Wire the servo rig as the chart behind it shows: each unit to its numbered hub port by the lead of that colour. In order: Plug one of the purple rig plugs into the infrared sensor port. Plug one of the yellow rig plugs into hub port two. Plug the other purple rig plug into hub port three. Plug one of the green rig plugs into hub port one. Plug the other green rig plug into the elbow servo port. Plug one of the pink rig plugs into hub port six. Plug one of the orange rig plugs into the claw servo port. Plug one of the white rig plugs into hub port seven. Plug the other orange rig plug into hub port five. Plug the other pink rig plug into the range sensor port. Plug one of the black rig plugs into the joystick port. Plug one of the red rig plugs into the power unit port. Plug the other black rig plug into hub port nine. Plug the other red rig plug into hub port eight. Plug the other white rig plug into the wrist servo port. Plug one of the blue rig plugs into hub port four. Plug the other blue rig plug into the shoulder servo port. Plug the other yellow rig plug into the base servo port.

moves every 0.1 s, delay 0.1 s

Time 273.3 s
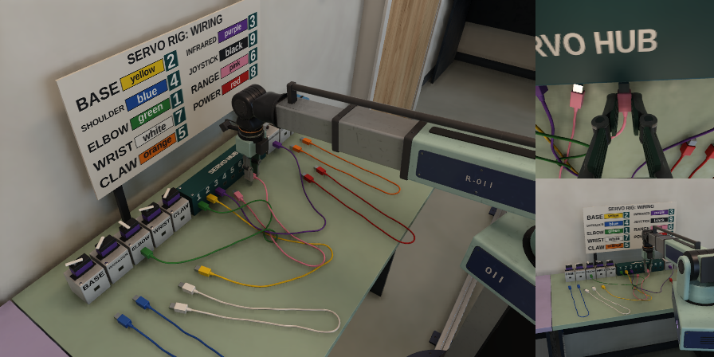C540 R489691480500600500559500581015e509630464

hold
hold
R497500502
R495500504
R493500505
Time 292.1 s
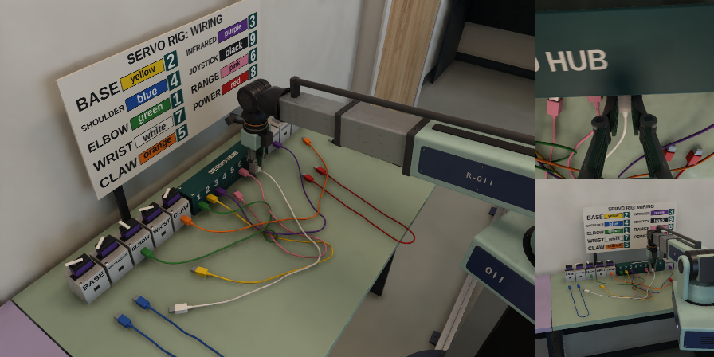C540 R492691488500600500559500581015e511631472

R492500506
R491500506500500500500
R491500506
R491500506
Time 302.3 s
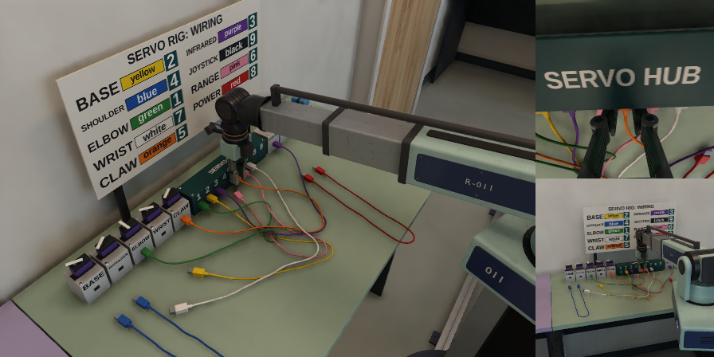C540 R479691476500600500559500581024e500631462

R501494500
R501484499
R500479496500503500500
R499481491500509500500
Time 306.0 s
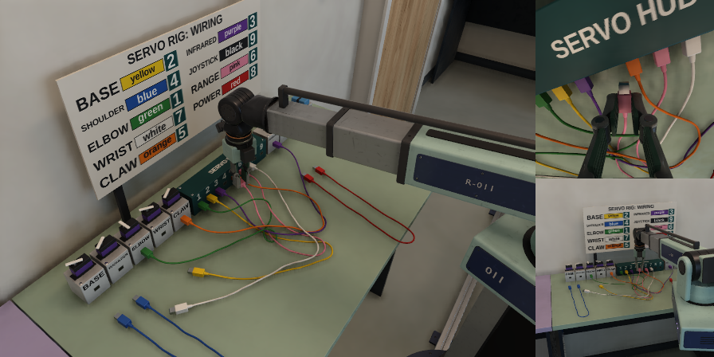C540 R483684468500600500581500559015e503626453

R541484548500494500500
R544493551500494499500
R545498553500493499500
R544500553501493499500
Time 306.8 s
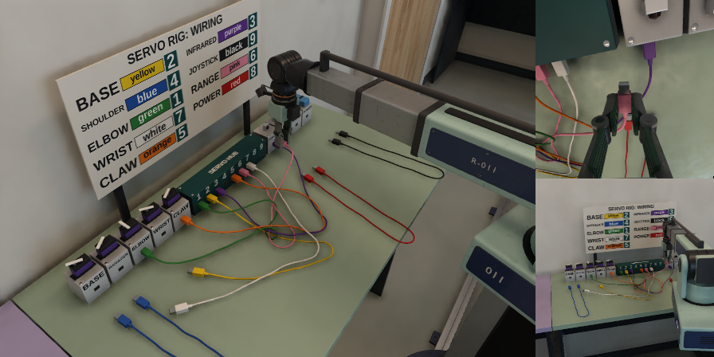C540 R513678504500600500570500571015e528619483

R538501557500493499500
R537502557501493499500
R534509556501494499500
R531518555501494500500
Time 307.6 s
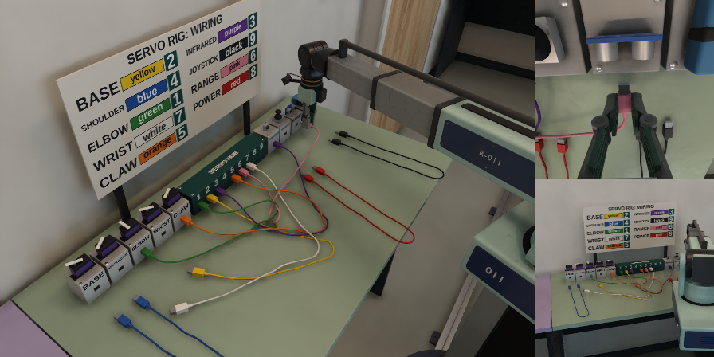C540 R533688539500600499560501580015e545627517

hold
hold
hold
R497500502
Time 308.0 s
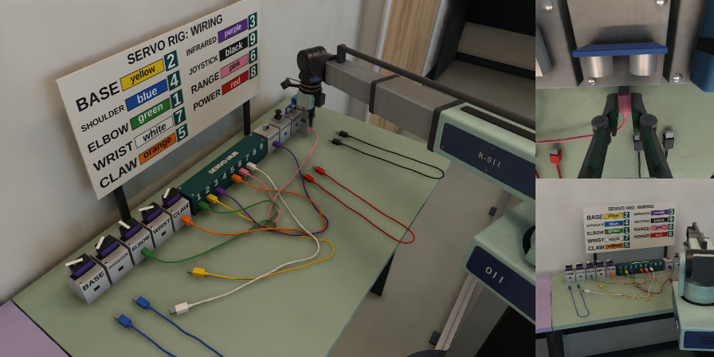C540 R533691540500600500559500581015e545631518

R495500504
R493500506
R493500506
R493499506
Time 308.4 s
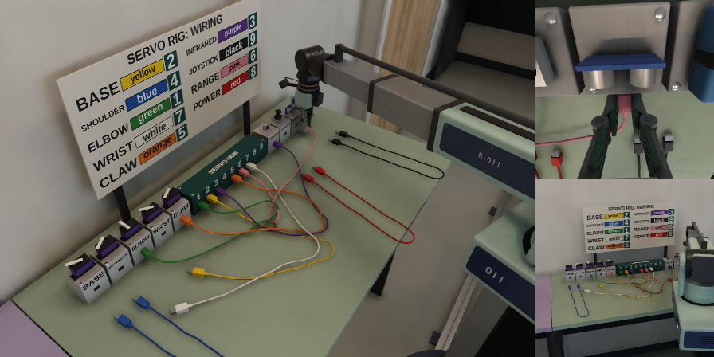C540 R531691541500600500559500581015e544631519

R492499505
R492500506
R491500506
R491500507
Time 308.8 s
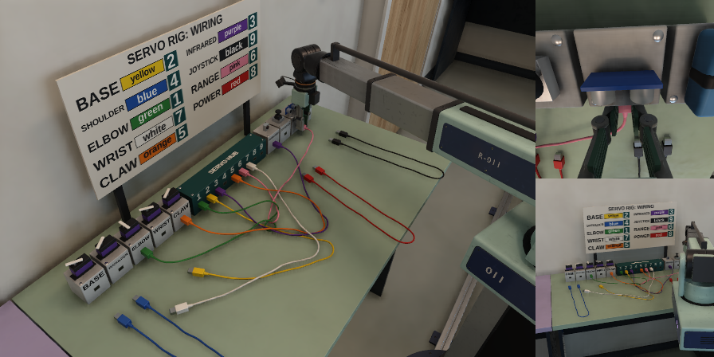C540 R529691543500600500559500581015e541631521

R491500507
hold
hold
R498500501
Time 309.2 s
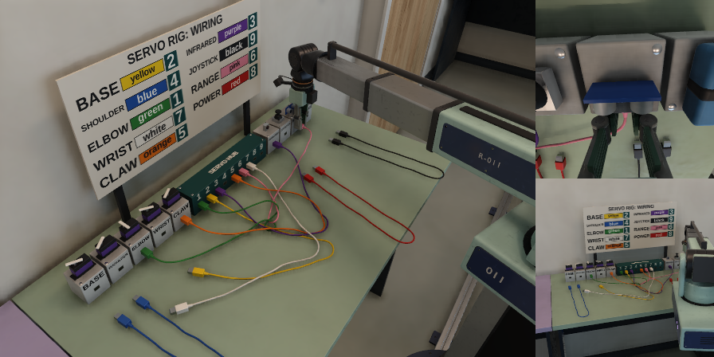C540 R527691543501600499559500581015e539631523

R501500499
R502500499
hold
hold
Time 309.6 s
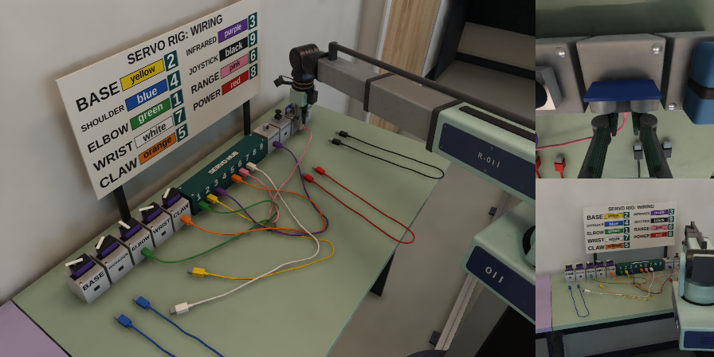C540 R527691543500600500559500581015e540631522

R501500499500500500514
R501500499500500500513
hold
hold
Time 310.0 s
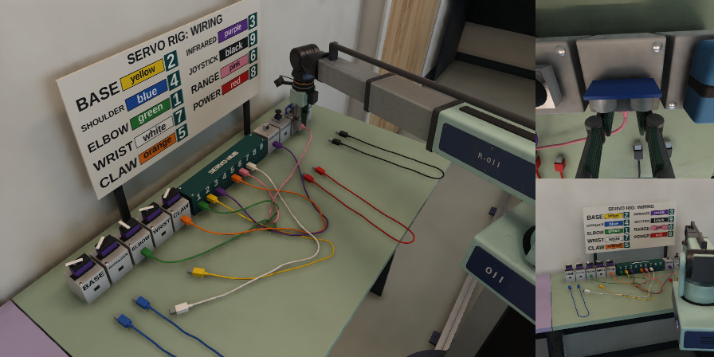C540 R528691543500600500559500580028e540631522

R501493499
R503480499
R513474494500499500500
R530478485500498500500
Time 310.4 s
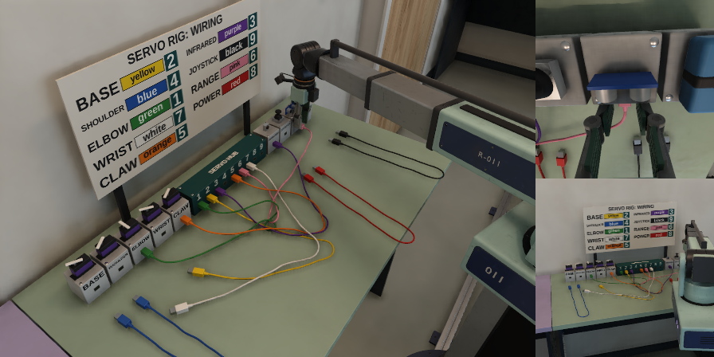C540 R528687543500600501559500581028e541629521

R545489476499498500500
R553496472500497500500
R551500473
R545502477500498499500
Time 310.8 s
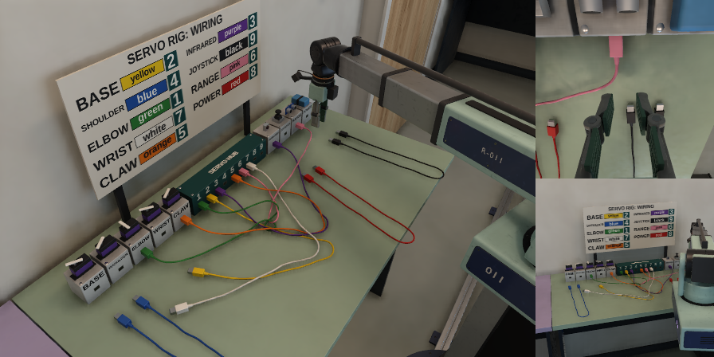C540 R543683535500600500557500582028e553624514

R532501484
R518501491
R506501497500499500500
hold
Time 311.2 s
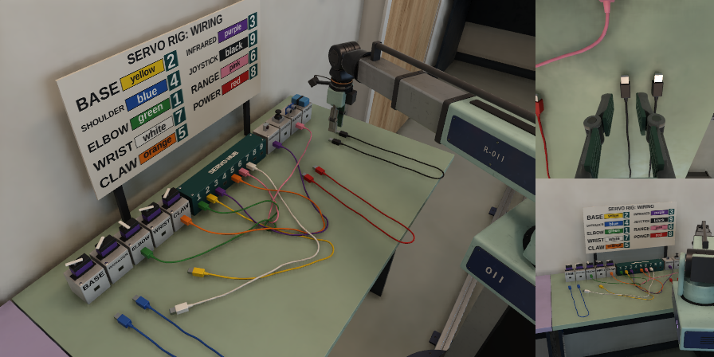C540 R554683530500600500556500583028e564624507

hold
hold
R503509498
R506518497
R507526496
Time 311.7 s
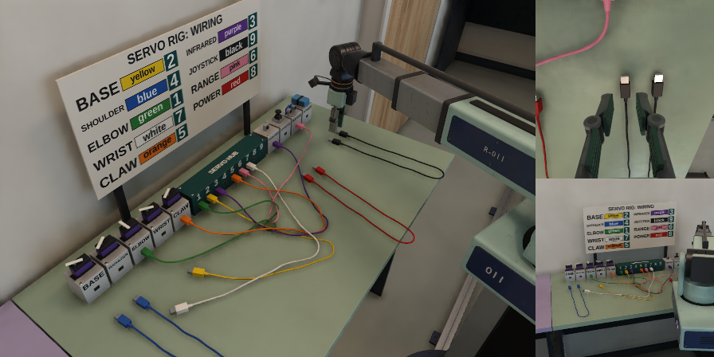C540 R554684530500600500555500583028e565625507

R506528497
R503525498
R502520499
R500512499500499500500
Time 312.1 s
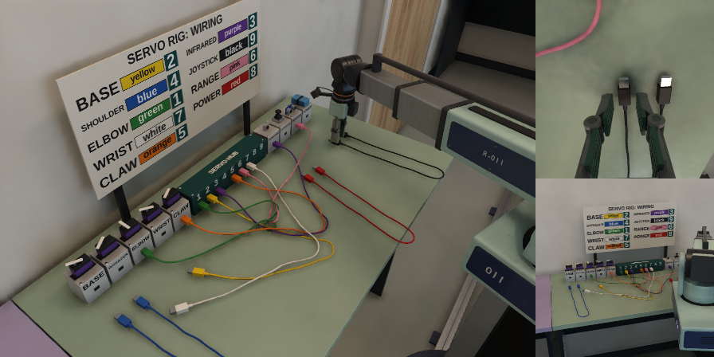C540 R556693528500600500555500583028e567633506

hold
hold
R500500500
hold
R501500500500500500472
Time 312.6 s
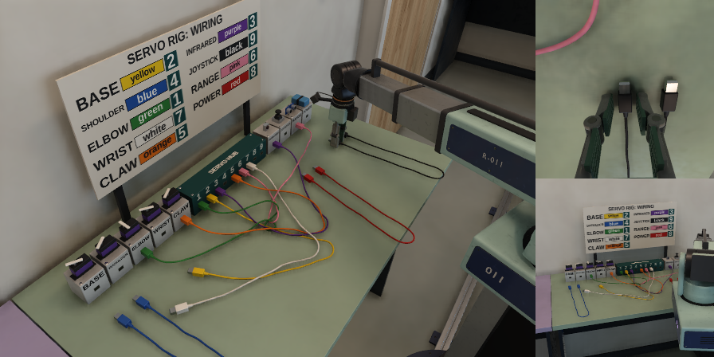C540 R556696528500600500555500584028e567635506

hold
R500500500
hold
hold
hold
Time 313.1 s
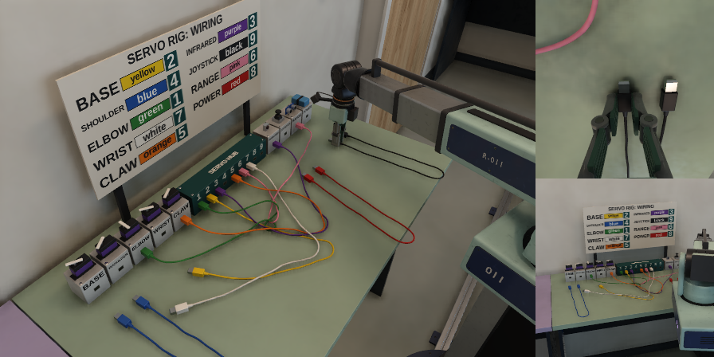C540 R556696528500600500555500584015e567635506

R500497500
R500485500
R497471500500501500500
R483462498
R467461496500502500500
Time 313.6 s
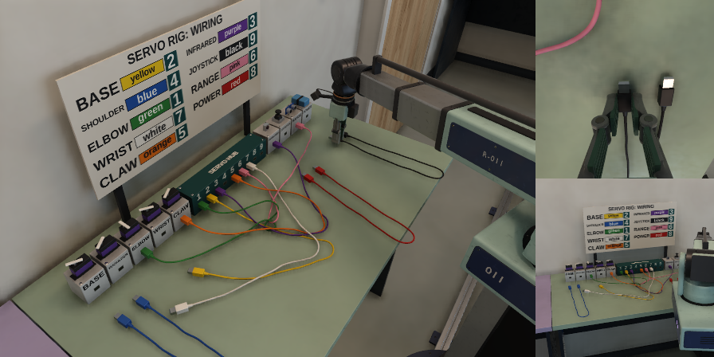C540 R556692528500600500555500584015e567632506

R450473494500503500500
R441487493
R437503494500502500500
R440513496500502500500
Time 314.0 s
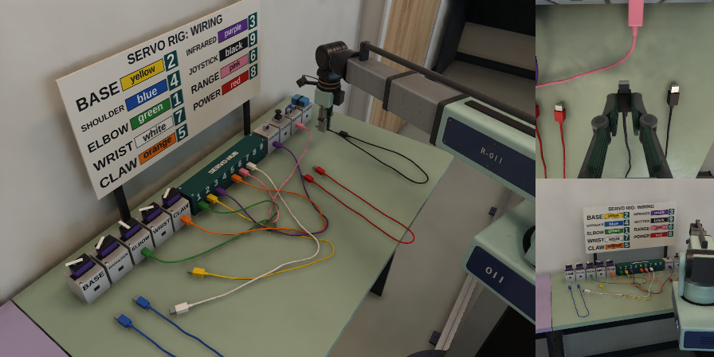C540 R542682526500600500557500582015e554623505

R455523499
R473528503
R488522503499501501500
hold
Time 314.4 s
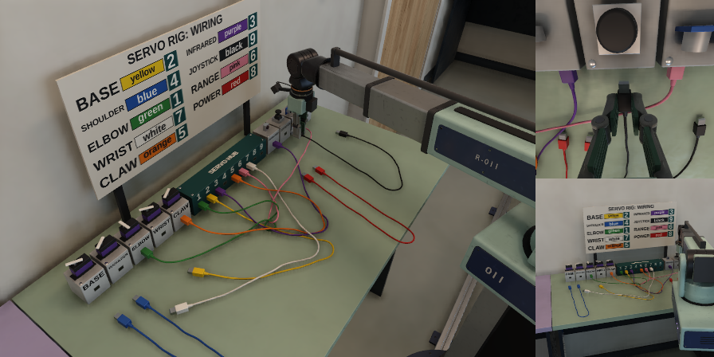C540 R524688526501600500559499581015e538628505

hold
hold
R498500502
R495500504
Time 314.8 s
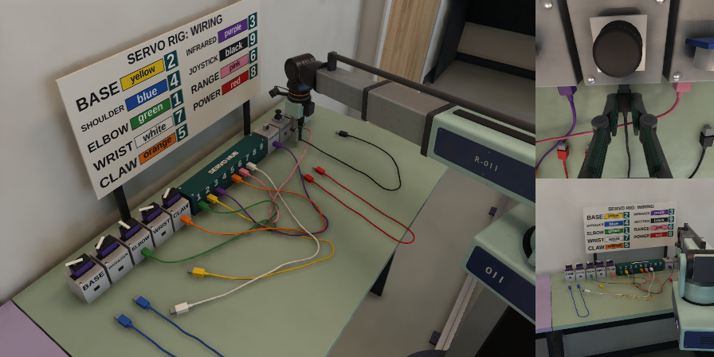C540 R523691526500600500559500581015e537631506

R493500505
R493500505
R493500505
R493500506
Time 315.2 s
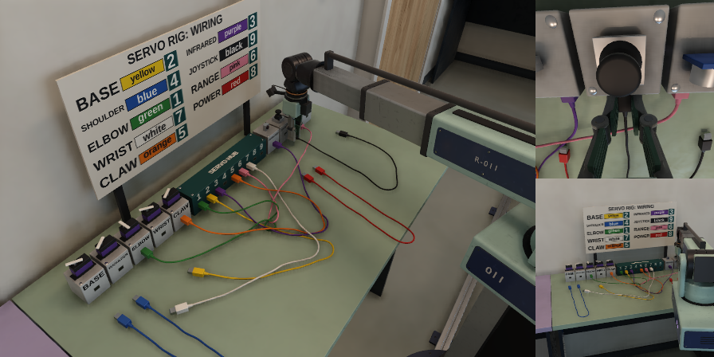C540 R521691528500600500559500581015e535631507

R492500506
R491500507
R491500507
R491500506
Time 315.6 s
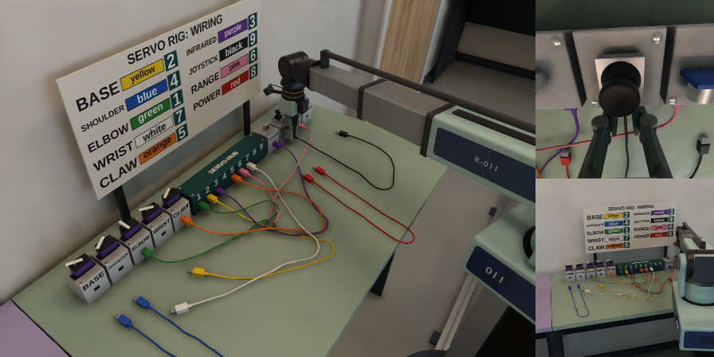C540 R519691530501600499559501581015e533631510

R492500506
R495500503
R499500501
R501500499
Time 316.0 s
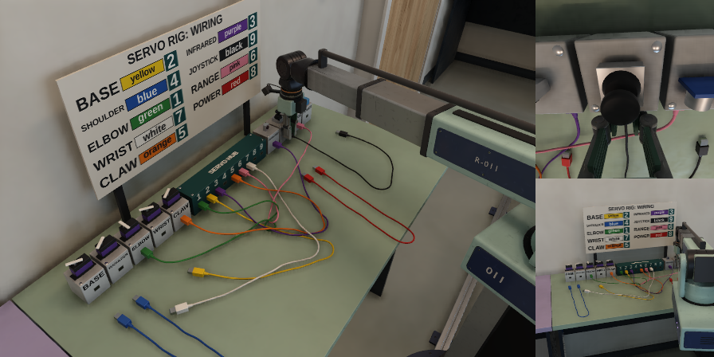C540 R518691530501600499559501581015e531631511

R502500499
hold
hold
R502499498500500500514
R502499498500500500513
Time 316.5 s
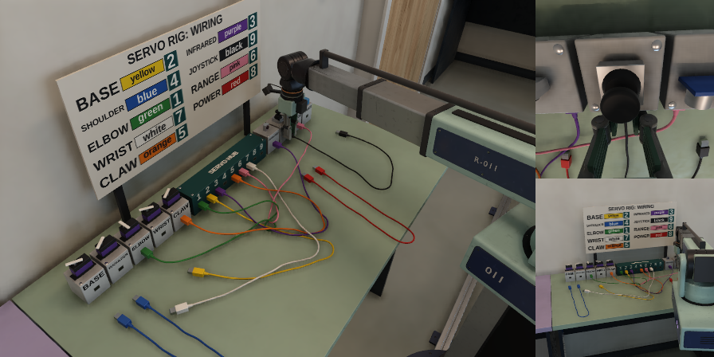C540 R518691530500600500559500581015e532631510

hold
hold
hold
hold
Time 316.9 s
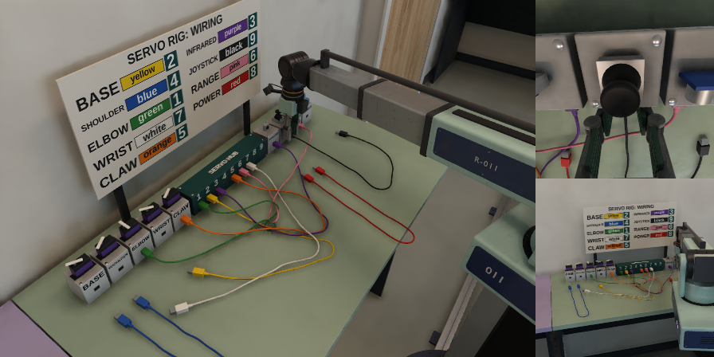C540 R519691530500600500559500581028e533631509

R500493500
R500481499
R506474489500502500500
R515476471500505500500
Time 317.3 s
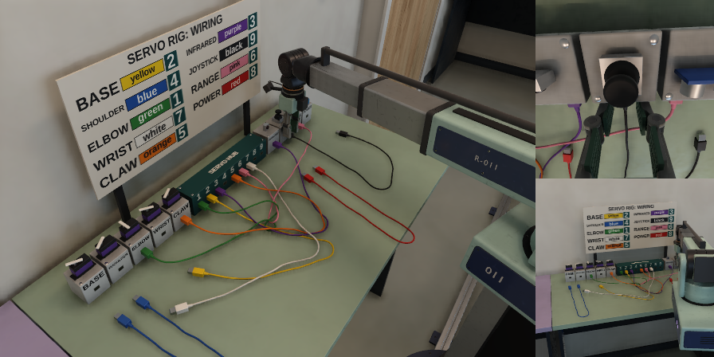C540 R519687530500600500559500581028e533629509

R524487454500508499500
R528495446500509500500
R529500444500510500500
R529502444500510500500
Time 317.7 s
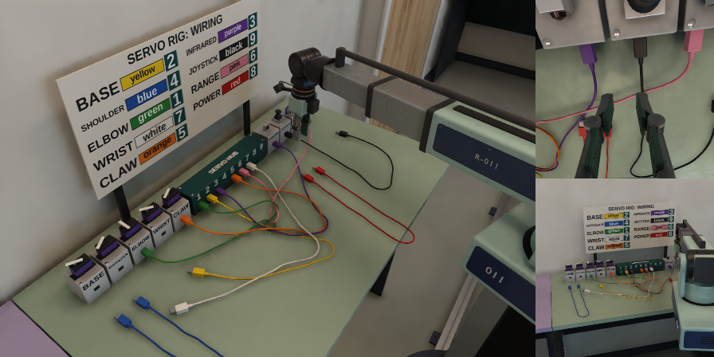C540 R527682514500600500566500575028e540623496

R527502447500509500500
R524502454500507500500
R518502468500505500500
R510501483
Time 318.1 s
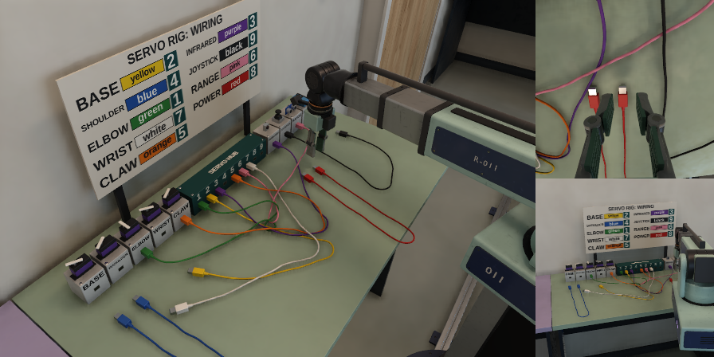C540 R536683496500600501574500567028e550624478

R503501494
hold
hold
hold
R503509498
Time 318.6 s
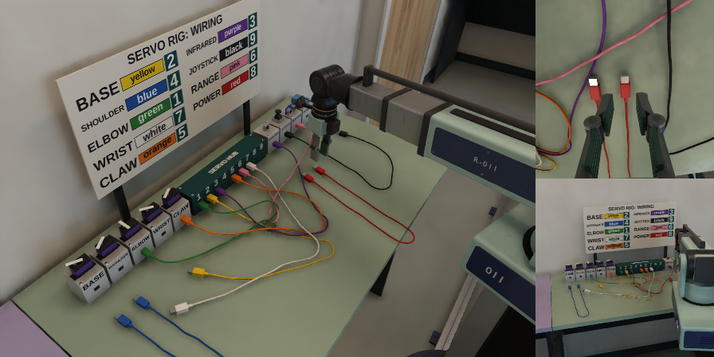C540 R538683494500600500575500566028e552624473

R505518495
R506526494
R505528495
R503525497
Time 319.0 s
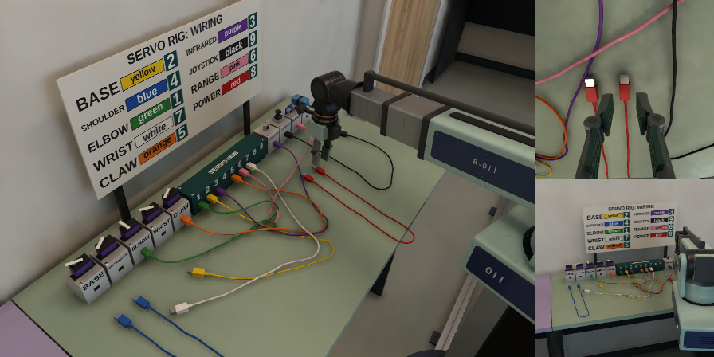C540 R539688492500600500575500566028e554628472

R502520499
R501512499
R500505500
hold
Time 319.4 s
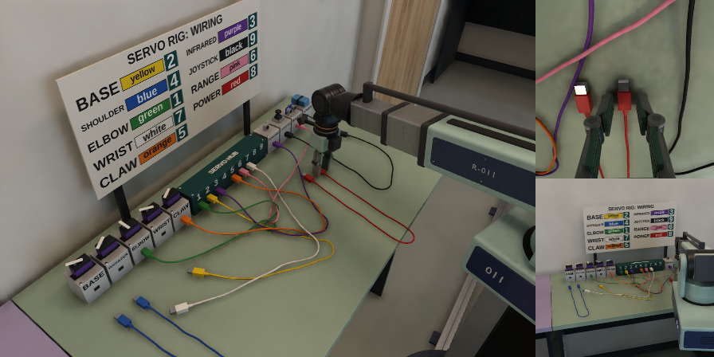C540 R540696492500600500575500566028e554634472

hold
R500500500500500500472
hold
hold
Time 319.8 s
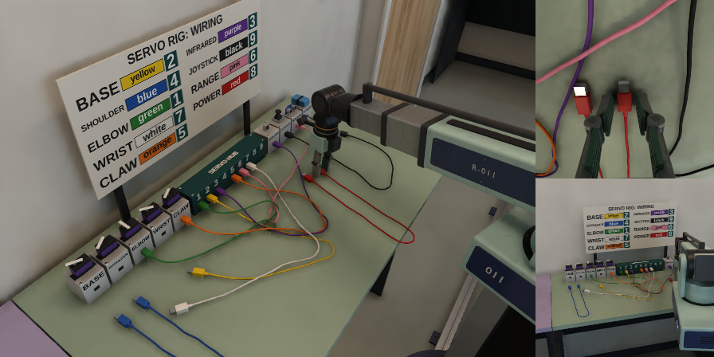C540 R540696492500600500575500566022e554635472

hold
hold
hold
R500492500
R500478500500499500500
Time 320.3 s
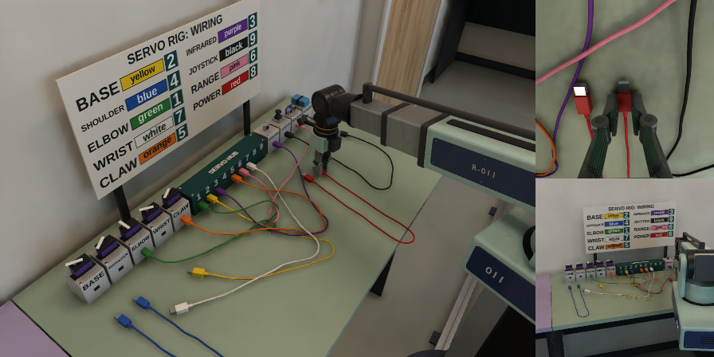C540 R540696492500600500575500566015e554635472

R501461505500498500500
R501449514500497500500
R503451529499496500500
R504462546499495500500
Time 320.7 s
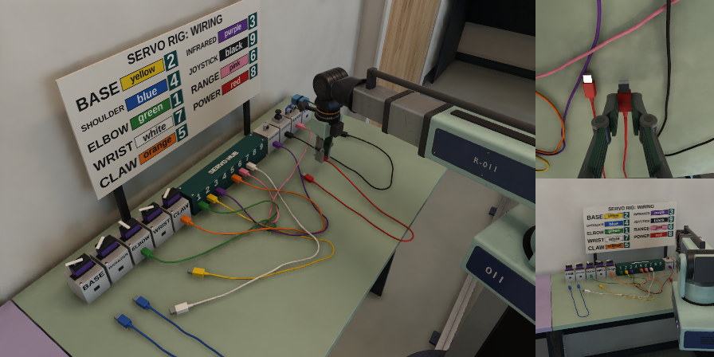C540 R540683494500600500573500568015e555625473

R505478559500494499500
R506490566500494499500
R506497568500494500500
R507499568500495500500
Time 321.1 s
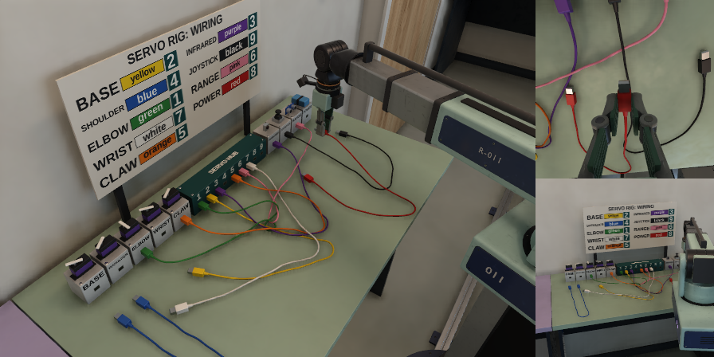C540 R542675514500600500568500573015e554617490

R506501568501495500500
R506504567501495500500
R504513563501495500500
R501527555500495500500
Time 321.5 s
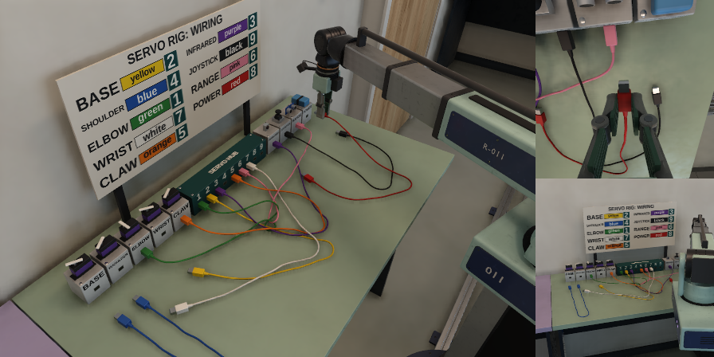C540 R544675538500600500563500577015e555617513

R498538541500496500500
R496541525501497500500
R496532511501498500500
R498518503
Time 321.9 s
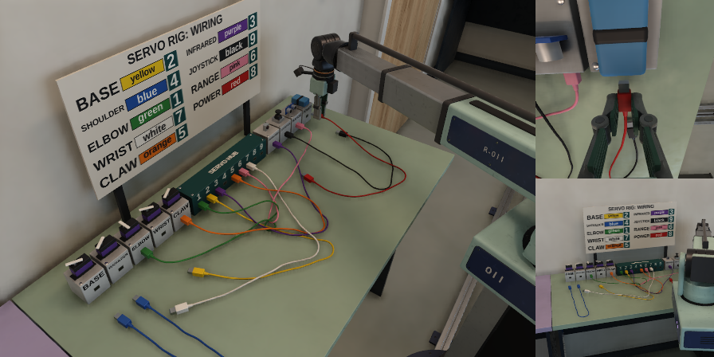C540 R543688552500600500560500580015e554627529

hold
hold
hold
R497499503
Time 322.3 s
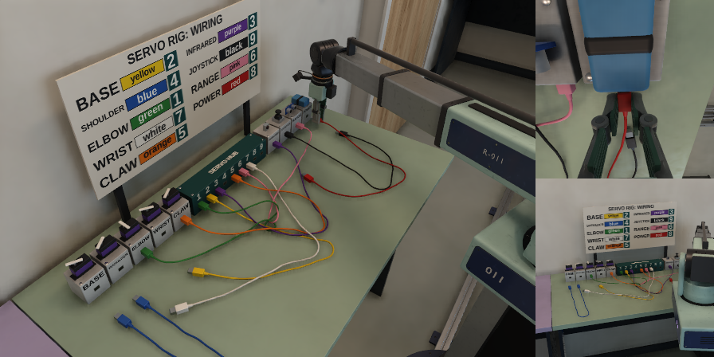C540 R543691552500600500559500581015e554631530

R494499505
R492500506
R492500505
R492500505
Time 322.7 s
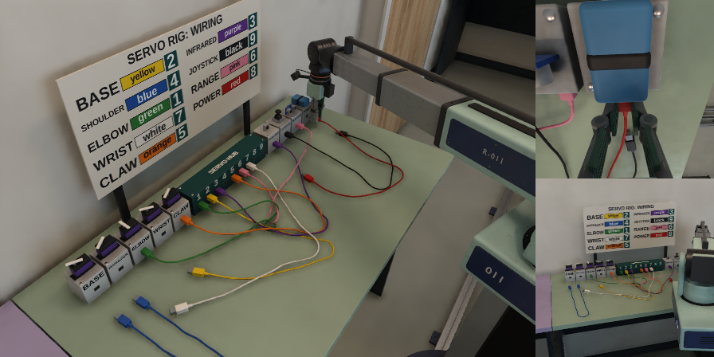C540 R541691554500600500559500581015e552631531

R492500505
R492500506
R491500506
R491500507
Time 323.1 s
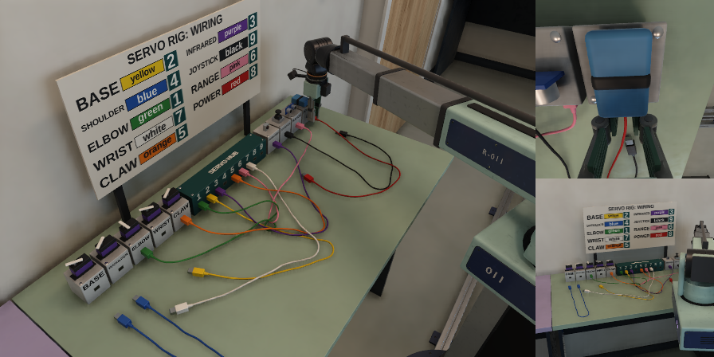C540 R539691555500600500559500581015e550631533

R491500507
R492500506
hold
R498500501
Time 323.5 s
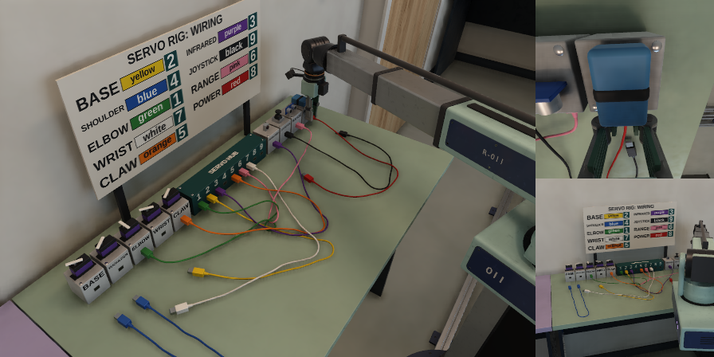C540 R537691556501600499559500581015e548631535

R501500499
R502500499
hold
hold
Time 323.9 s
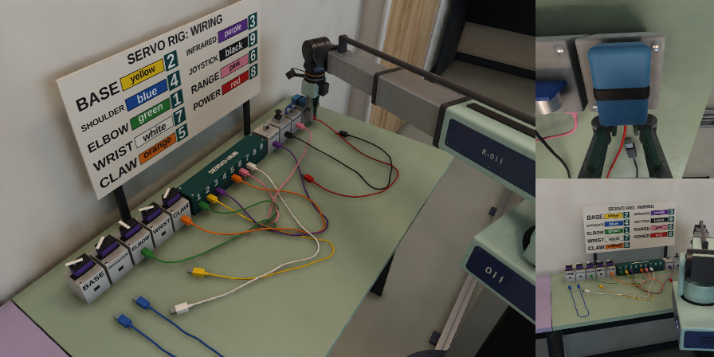C540 R537691556500600500559500581015e548631534

R501500499500500500514
R501500499500500500513
hold
hold
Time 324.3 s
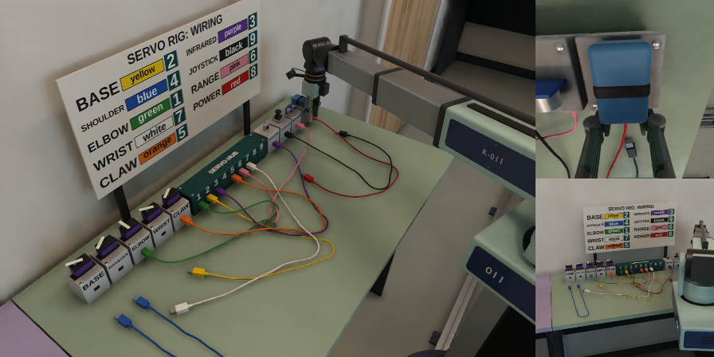C540 R538691556500600500559500581028e549631534

R501493499
R501481499
R510475493500498500500
R525478483499494500500
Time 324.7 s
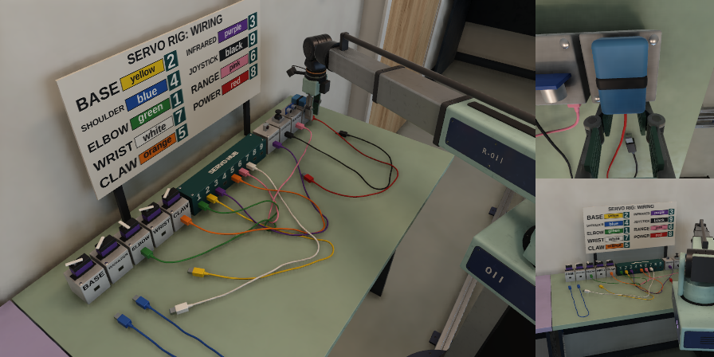C540 R538687556500600501559500581028e549629533

R540488473499491500500
R548495468500489500500
R546500469500490500500
R540502473500491500500
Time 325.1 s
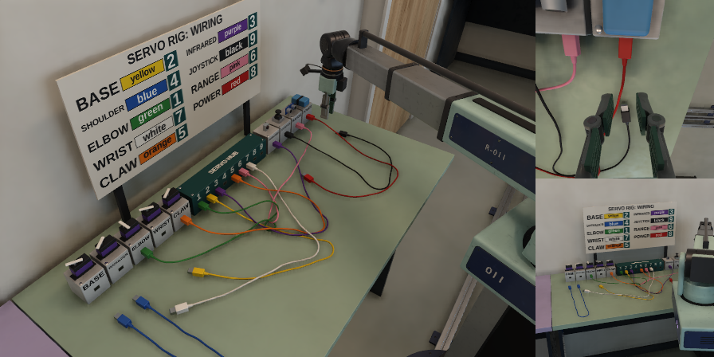C540 R552683547500600500550500586028e560624526

R528501482
R515501490500497499500
R505500497
hold
